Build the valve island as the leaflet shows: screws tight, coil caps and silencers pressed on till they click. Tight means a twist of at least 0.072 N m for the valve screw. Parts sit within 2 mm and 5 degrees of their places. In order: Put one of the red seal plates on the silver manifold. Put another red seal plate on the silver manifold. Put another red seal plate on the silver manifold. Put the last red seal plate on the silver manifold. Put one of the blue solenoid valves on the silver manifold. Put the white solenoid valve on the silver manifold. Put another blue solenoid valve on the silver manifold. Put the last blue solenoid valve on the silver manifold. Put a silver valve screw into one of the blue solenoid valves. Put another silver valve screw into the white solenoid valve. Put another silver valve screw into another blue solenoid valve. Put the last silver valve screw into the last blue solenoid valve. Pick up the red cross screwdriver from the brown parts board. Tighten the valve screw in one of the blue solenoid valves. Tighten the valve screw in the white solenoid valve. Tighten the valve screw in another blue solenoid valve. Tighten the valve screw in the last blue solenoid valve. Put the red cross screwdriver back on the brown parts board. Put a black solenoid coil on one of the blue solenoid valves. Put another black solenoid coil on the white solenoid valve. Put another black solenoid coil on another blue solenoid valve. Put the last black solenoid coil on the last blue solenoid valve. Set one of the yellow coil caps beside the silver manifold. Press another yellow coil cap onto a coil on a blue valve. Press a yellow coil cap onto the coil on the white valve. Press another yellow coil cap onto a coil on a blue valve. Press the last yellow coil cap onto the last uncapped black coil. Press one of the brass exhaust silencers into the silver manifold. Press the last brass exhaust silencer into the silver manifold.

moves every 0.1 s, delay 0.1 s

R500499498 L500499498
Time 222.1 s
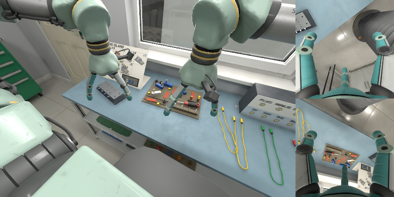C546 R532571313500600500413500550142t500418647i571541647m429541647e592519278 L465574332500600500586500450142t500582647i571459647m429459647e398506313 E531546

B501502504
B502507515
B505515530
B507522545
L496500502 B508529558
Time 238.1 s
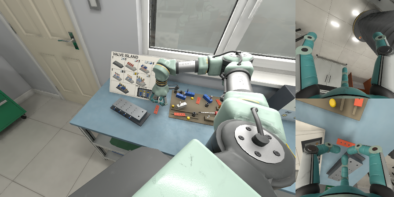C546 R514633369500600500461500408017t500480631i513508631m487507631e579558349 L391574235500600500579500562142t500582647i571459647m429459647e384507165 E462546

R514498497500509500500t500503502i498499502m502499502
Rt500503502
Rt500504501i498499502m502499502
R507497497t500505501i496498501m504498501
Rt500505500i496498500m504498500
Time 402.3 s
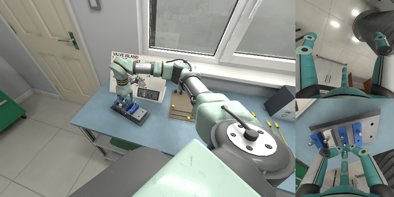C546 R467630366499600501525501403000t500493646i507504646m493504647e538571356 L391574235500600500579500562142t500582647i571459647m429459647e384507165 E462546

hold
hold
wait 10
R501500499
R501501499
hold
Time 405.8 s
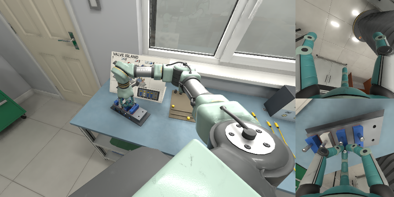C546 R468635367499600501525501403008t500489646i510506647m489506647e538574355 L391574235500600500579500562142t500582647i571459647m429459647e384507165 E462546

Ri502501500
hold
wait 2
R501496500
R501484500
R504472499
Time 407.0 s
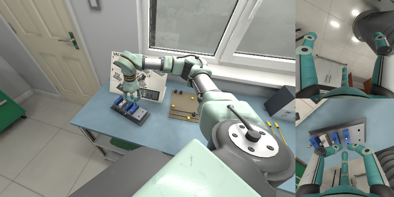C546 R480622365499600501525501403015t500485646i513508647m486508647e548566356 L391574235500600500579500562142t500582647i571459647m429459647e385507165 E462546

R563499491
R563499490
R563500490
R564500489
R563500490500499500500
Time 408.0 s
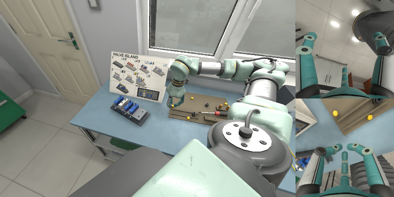C546 R537623357499600501527501404015t500485646i513508647m486508647e601558334 L391574235500600500579500562142t500582647i571459647m429459647e384507165 E462546

R563504489
R562505490
R562505490
R563506490e524481456
R563505490500499500500
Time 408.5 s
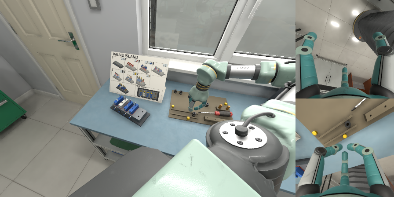C546 R565626353500600500528500404015t500485646i513508647m486508647e617547314 L391574235500600500579500562142t500582647i571459647m429459647e384507165 E462546

R562506490
R562506490
R562506489
R563506490e509492469
R562506490e507496474
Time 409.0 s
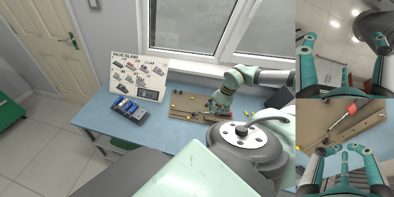C546 R594629349500600500529500404015t500485646i513508647m486508647e625539296 L391574235500600500579500562142t500582647i571459647m429459647e383507166 E462546

R562506490500499500500e506498477
R561506490e504498482
R557508490e503501487
R540514493500500499500e502507496
R521518496e501509502
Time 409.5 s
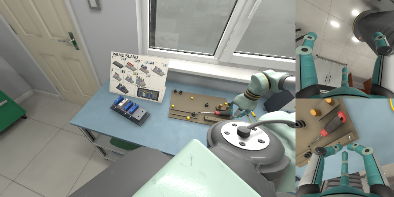C546 R619633346499600500530500404015t500485646i513508647m486508647e628538286 L391574235500600500579500562142t500582647i571459647m429459647e383507166 E462546

R506514498e501509503
Re500503502
hold
hold
hold
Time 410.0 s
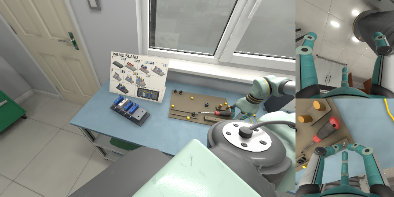C546 R624638345500600500530500404015t500485646i514508647m486508647e628541286 L391574235500600500579500562142t500582647i571459647m429459647e383507166 E462546

hold
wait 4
R499498498
hold
hold
R500499499
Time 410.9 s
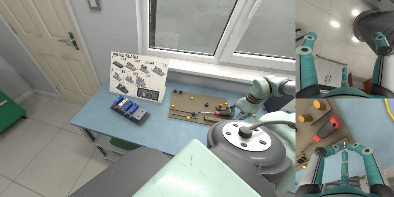C546 R624638345500600500529500404015t500485646i514508647m486508647e628541286 L391574235500600500579500562142t500582647i571459647m429459647e383507166 E462546

hold
R500501499t500498500i502501500m498501499
R500508499
R500516499
R499518499
R499515499
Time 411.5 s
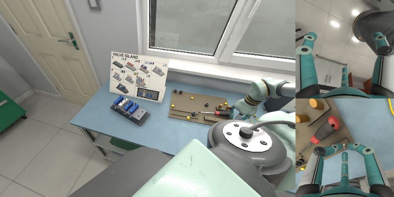C546 R624642345500600500529500404019t500483646i515509647m485509646e628542287 L391574235500600500579500562142t500582647i571459647m429459647e383507166 E462546

hold
hold
hold
Rt500501500i499500500
R501499500t500505500i495498500m503498500
R502499500
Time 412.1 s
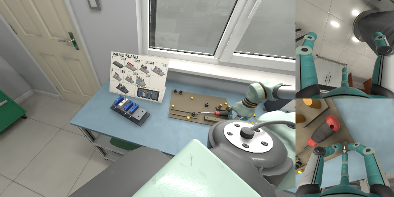C546 R624645345500600500529500404018t500483646i515509647m485509646e628544289 L391574235500600500579500562142t500582647i571459647m429459647e383507166 E462546

R502499500t500505500i495497500m504498500
Rt500505500i495497500m504498500
Rt500505500i495497500m504498500
Rt500505500i495497499m504498500
Rt500505500i495497499m504497500
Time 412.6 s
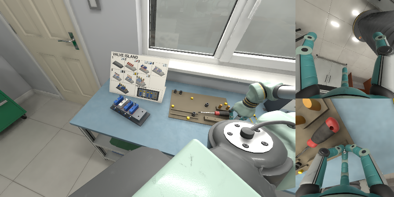C546 R625645345500600500529500404003t500492647i507505647m490506646e628544289 L391574235500600500579500562142t500582647i571459647m429459647e383507166 E462546

Rt500501499i498498499m501499499
Rt500504497i494496496m505497496
Rt500506496i491495494m509495494
Ri492496495m508495495
R500496499
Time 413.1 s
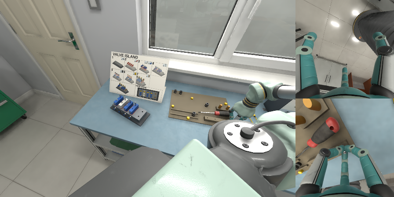C546 R625645345500600500529500404000t500493646i505503646m491505646e628544289 L391574235500600500579500562142t500582647i571459647m429459647e383507166 E462546

R500484499i493497496
R497471499e501489490
R485464501e501487488
R469465503e499486495
R452474505e497490506
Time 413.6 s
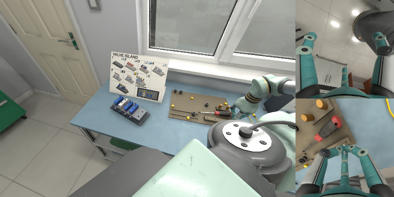C546 R622636346500600500529500404000t500493646i505503646m491505646e628541286 L391574235500600500579500562142t500582647i571459647m429459647e383507166 E462546

R441483505500500501500
R435490507
R434492507500501501500
R434492507
R434491506
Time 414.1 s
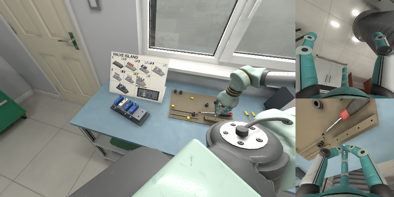C546 R598630348500600500529500404000t500493646i505503646m491505646e626539292 L391574235500600500579500562142t500582647i571459647m429459647e383507166 E462546

R434491506
R434491506e484520541
R434492507500501500500
R434492507
R434492507
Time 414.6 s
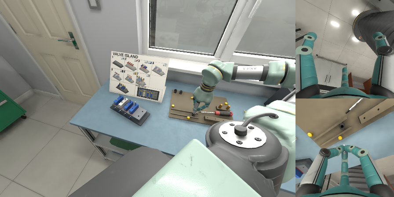C546 R564625352500600500528500404000t500493646i505503646m491505646e620545310 L391574235500600500579500562142t500582647i571459647m429459647e384506166 E462546

R434492506
R434493506
R434494506i493498497e454525549
R434495507500501501500e449521546
R434495507
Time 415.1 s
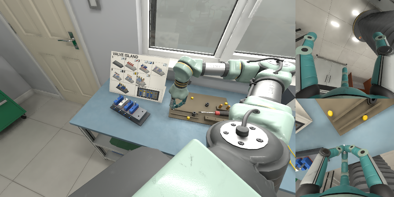C546 R534623355500600500528500404000t500493646i505503646m491505646e603557332 L391574235500600500579500562142t500582647i571459647m429459647e384507165 E462546

R435497507
R435499506
R434499507
R434499507
R434499507501501500500
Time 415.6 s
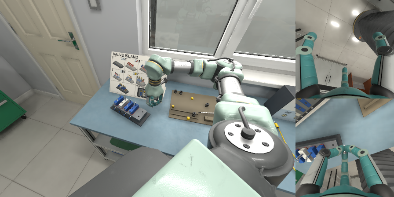C546 R504623358500600500527500404000t500493646i505503646m491505646e577565349 L391574235500600500579500562142t500582647i571459647m429459647e384507165 E462546

R436500506
R445502505
R457505504
R475510502
R489514501
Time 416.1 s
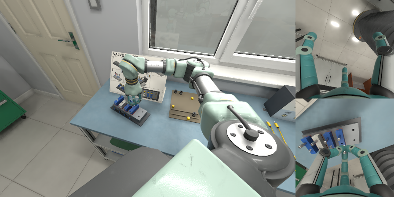C546 R479625361500600500526500403000t500493646i505503646m491505646e551569356 L391575235500600500579500562142t500582647i571459647m429459647e384507165 E462546

R499512500
hold
hold
hold
hold
hold
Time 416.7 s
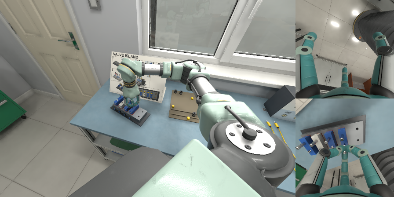C546 R477629361500600500526500403000t500493646i505503646m491505646e548571356 L391574235500600500579500562142t500582647i571459647m429459647e384507165 E462546

hold
R502499499
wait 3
R501500498
R500501498
R500501498
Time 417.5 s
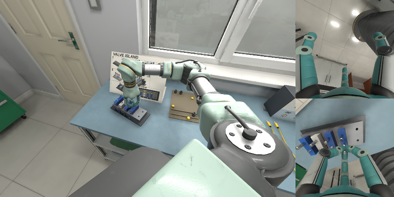C546 R478629361500600500526500403000t500493646i505503646m491505646e548571356 L391574235500600500579500562142t500582647i571459647m429459647e384507165 E462546

hold
R501499499
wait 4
R501499500
R501499501
hold
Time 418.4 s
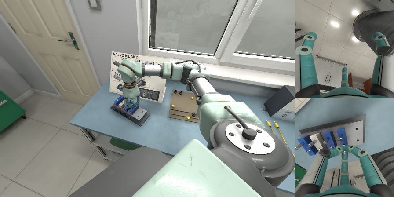C546 R477629361500600500526500403000t500493646i505503646m491505646e548572356 L391574235500600500579500562142t500582647i571459647m429459647e384507165 E462546

hold
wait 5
R501499498
hold
R501499498
Rt499505497i494499496
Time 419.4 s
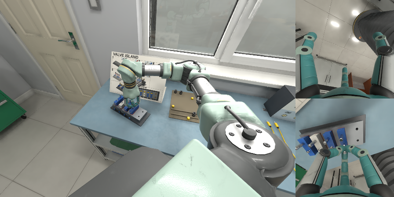C546 R477629361500600500526500403000t500493646i505503646m491505646e548572356 L391574235500600500579500562142t500582647i571459647m429459647e384507165 E462546

hold
hold
hold
hold
Rt499504498i495499498m507496496
Rt499503499i496499499m506496497
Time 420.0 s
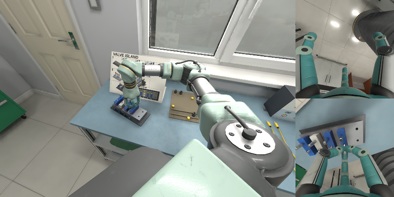C546 R477629361500600500526500403000t500494646i505504646m491505646e548572355 L391574235500600500579500562142t500582647i571459647m429459647e384507165 E462546

Rt499503499
Rt499503499m507495496
Rt499503498
hold
R500499498
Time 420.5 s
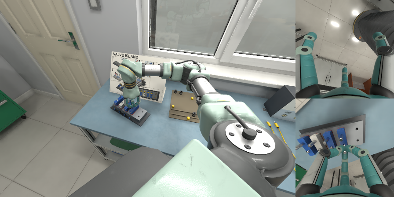C546 R477629361500600500526500403000t500493646i506504647m491505646e548572355 L391574235500600500579500562142t500582647i571459647m429459647e384507165 E462546

hold
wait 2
R501499499
R501500499
hold
R501501499
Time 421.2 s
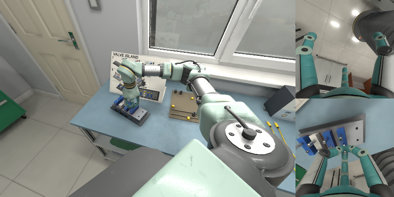C546 R477630360500600500526500403000t500493646i506504647m491505646e548572356 L391574235500600500579500562142t500582647i571459647m429459647e384507165 E462546

hold
R501501500
R501503500
R501505500
R501499499t499504498i494498497m507496496
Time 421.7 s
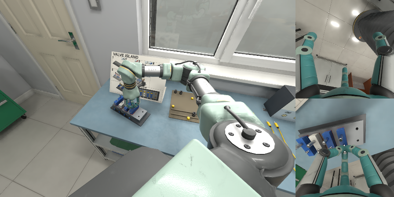C546 R477631361500600501526501403000t500493646i506504647m492505646e548572356 L391574235500600500579500562142t500582647i571459647m429459647e384507165 E462546

Rt499504498i494497496
Rt499504498
Rt499504498
hold
hold
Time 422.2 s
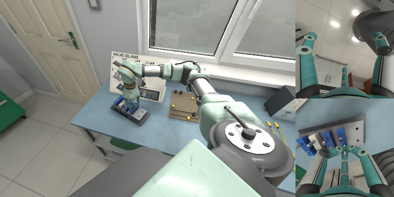C546 R477630360500600500526500403000t500493646i506504646m492505645e548572355 L391574235500600500579500562142t500582647i571459647m429459647e384507165 E462546

R501496499t499503499i495498498m506497497
R501494499t499503499
Rt499503499
Rt499504498
hold
